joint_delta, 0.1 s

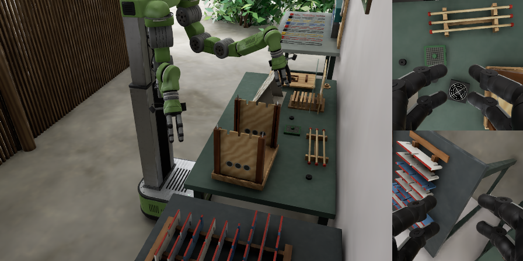R joints 62 -12 75 68 140 118 -40, 328 -666 354, 27 -51 -82, -39 72 -57, 46, tips 18 -31 147, 18 31 147, -18 31 147, -18 -31 147. L joints -23 32 47 41 128 125 -118, 666 -20 338, 34 -1 -94, -7 -100 -2, 24, tips 18 20 146, 18 -20 146, -18 -20 146, -18 20 146. Torso joints 732. Base. Camera 783 -1673 1085, -29 79 -54, 95 32 -4

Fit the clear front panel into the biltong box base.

R487499501500489501507499t500500500i500500500m500500500r500500500 L508513484494513488503501t500500500i500500500m500500500r500500500 B520510500
